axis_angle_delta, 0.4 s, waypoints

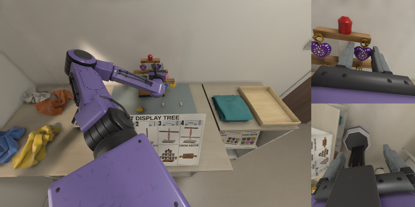R 385 -177 391, 0 0 -100, 0 -100 0, 94. L 453 604 261, 57 82 -2, 82 -57 0, 42. Base. Head 57 52. Camera 91 64 709, 34 52 -78, 84 -54 0

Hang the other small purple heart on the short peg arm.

right position: 0.0 0.0 0.0
left position: 0.0 0.0 0.0; gripper: 5.7
base: 0.0 0.0 0.0
